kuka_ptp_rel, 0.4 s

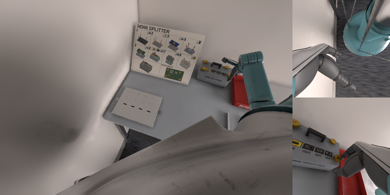R joints -4 38 36 87 9 -75 46, 309 -693 954, 2 -2 -100, 26 -97 2, 20, tips 15 24 125, 14 74 126, 6 44 74. L joints -34 12 -9 79 10 -49 7, -23 256 644, -71 0 -70, -70 3 71, 96, tips 15 12 123, 21 -106 124, 4 -106 125. Torso joints 437. Base. Head -26 57. Camera 94 -30 1480, 49 -23 -84, -43 -90 0

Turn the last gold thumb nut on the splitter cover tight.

R: PTP_REL {A1 4.74, A2 3.02, A3 -1.80, A4 -8.24, A5 0.77, A6 3.29, A7 -1.87}
R: GRIP(16.1)
R: SET_index({index_x 0.3, index_y 0.7, index_z -0.4})
L: PTP_REL {A1 -0.04, A2 0.03, A3 0.00, A4 -0.03, A5 0.06, A6 0.11, A7 -0.04}
